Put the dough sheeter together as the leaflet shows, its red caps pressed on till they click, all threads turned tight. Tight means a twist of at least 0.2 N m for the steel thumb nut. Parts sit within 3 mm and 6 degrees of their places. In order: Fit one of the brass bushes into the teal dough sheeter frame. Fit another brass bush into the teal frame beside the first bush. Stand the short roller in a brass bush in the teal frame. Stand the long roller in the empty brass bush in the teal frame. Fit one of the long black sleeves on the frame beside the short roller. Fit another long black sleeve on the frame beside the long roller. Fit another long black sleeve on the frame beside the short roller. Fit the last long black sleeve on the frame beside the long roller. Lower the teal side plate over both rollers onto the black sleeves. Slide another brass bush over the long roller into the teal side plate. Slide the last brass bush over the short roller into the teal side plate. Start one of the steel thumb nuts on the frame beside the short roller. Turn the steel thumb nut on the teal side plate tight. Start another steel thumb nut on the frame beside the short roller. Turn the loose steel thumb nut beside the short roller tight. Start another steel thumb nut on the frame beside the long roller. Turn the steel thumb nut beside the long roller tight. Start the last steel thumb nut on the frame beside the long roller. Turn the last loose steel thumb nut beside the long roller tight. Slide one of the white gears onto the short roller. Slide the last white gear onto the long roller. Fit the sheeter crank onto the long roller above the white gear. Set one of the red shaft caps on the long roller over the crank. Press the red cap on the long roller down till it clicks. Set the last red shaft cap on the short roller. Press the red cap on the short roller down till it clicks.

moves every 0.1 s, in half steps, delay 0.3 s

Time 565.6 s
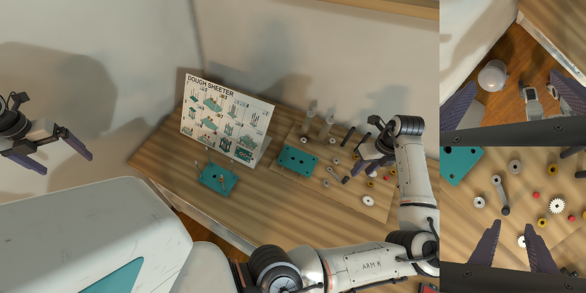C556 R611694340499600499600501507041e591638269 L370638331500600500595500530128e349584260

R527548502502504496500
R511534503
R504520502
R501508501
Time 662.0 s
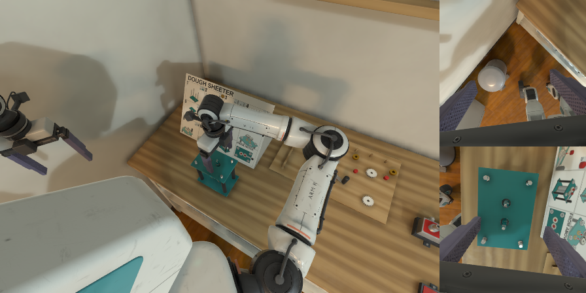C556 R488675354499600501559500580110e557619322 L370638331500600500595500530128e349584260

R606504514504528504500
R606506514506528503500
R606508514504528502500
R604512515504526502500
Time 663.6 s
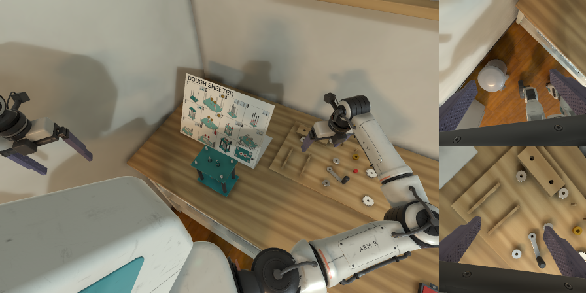C556 R579686366497598518599501510110e589627280 L370638331500600500595500530128e349584260

R600540513506528497500
R597544513506528497500
R594550513506524497500
R579554511506520497500
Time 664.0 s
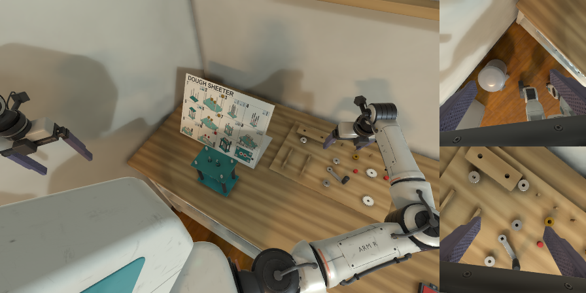C556 R605694369503597523599501486110e589628280 L370638331500600500595500530128e349585260

R555554509503512497500
R532546505503506497500
R514536503
R504522502
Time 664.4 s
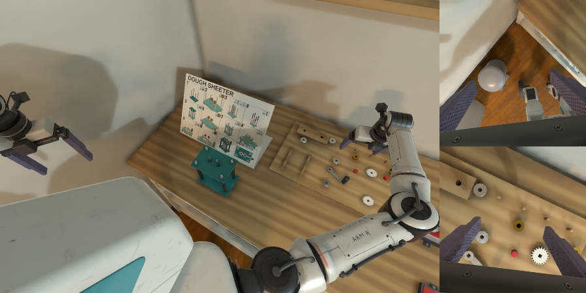C556 R621704371507596526596501472110e588629284 L370638331500600500595500530128e349585260

hold
hold
hold
R500500500
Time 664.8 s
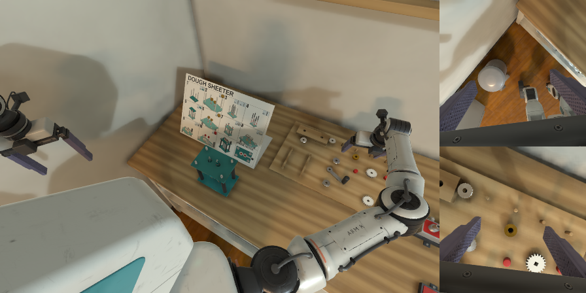C556 R625711372508596526595500470110e586630288 L370638331500600500595500530128e349585260

R500506500500500500460
R497516500500500500460
R497520500500500500460
R499520499500500500460
R499518499499502501460
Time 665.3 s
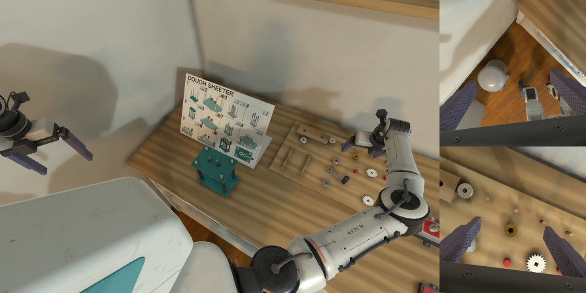C556 R625711372508596527595500470110e586630288 L370638331500600500595500530128e349585261

R500512500
R501506501500500500500
R500502500
hold
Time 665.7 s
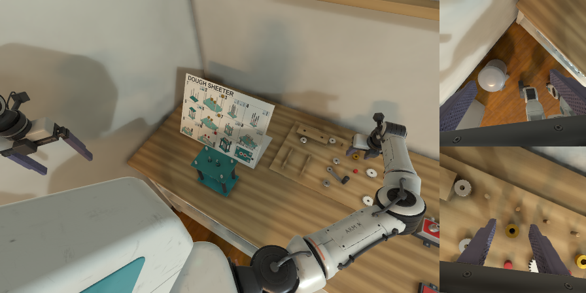C556 R624716372508596526595500470047e586631289 L370638331500600500595500530128e349585261

hold
hold
R500500500500500500460
hold
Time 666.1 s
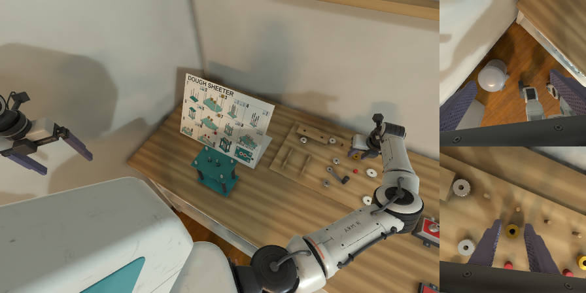C556 R624717372508596526595500470041e585631290 L370638331500600500595500530128e349585261

hold
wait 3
R500492500
R500480500
R494464500500498500500
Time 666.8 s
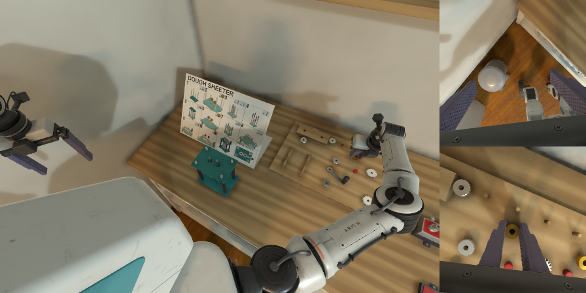C556 R624717372508596526595500470023e586631290 L370638331500600500595500530128e349585261

R485448498500496500500
R468436495500490500500
R445430491500482500500
R427432489500478500500
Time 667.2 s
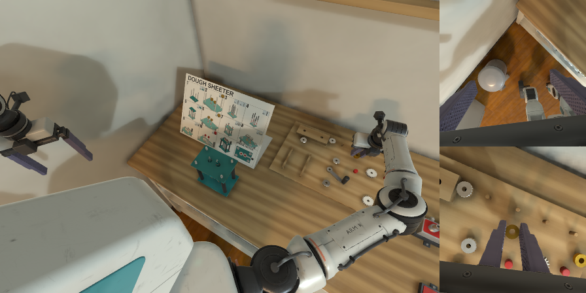C556 R624712372508596526596500470023e586630288 L370638331500600500595500530128e349585261

R417438487499474501500
R410446485499472501500
R407454485500472503500
R404458485500472503500
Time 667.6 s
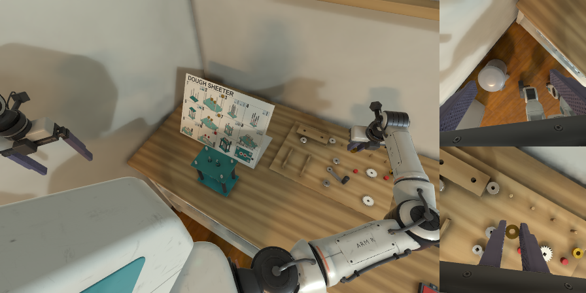C556 R610696369505596527599499484023e590628277 L370638331500600500595500530128e349585261

R401462485499472501500e503504492
R400464484499472501500e503504497
R399466485499472501500e500502503
R399468485499472501500e498500510
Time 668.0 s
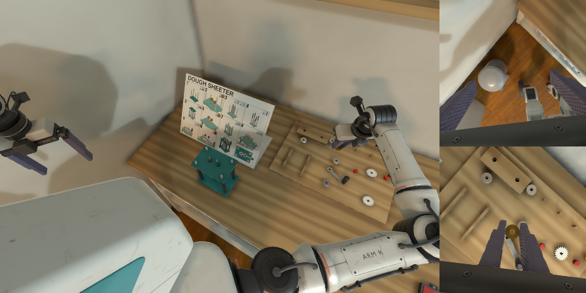C556 R592686367500596528600499503023e591627273 L370638331500600500595500530128e349585261

R399470485499472501500e497502517
R397472484499472501500
R397474484500472503500
R399476482500472503500
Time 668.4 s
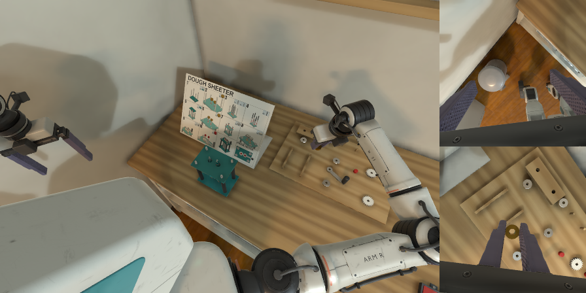C556 R570678363494596527597499524023e591628273 L370638331500600500595500530128e349585261

R399478482499472501500
R397478484499472501500
R397480484499472501500
R399480482500472500500
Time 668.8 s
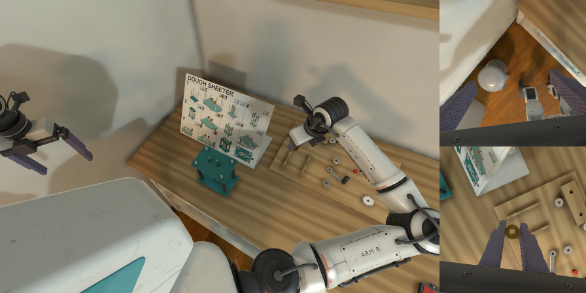C556 R547672359488596525589499545023e590627278 L370638331500600500595500530128e349585261

R399482482499472501500
R397484484499472501500e468486557
R397488484500472500500
R396488482501474501500
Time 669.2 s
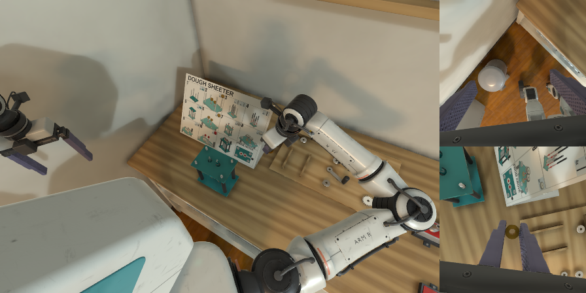C556 R521667355483596521576499565023e584626293 L370638331500600500595500530128e349585261

R397492481500476503500
R407498483499480501500
R423506487499486501500
R446512492
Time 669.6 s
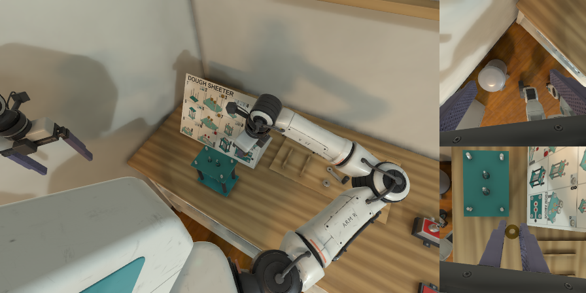C556 R498664351479596517561500579023e574623307 L370638331500600500595500530128e349585261

R475518496501498501500
R493514498
R499506499
hold
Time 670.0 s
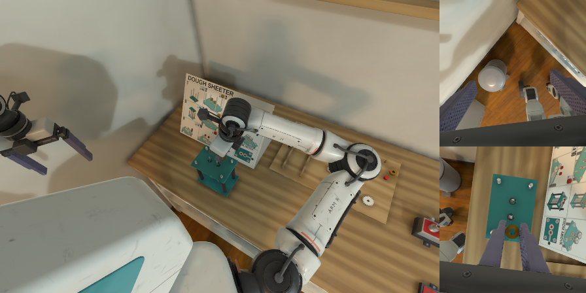C556 R484665348477596514554500584023e567622314 L370638331500600500595500530128e349585261

hold
R491504508
R483508514e483494514
R483514514
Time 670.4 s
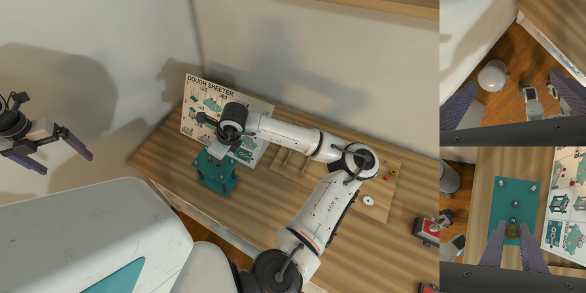C556 R483667348477596515554500584023e567623315 L370638331500600500595500530128e349585261

R487518509
R493518504
R499514501
R500512500
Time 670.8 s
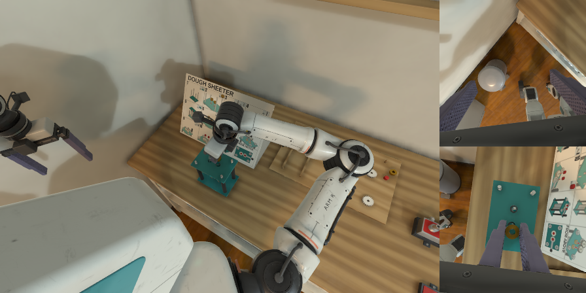C556 R480669350477596514554500584023e565623317 L370638331500600500595500530128e349585261

R500512500
R500514500
R500516500
R500516500
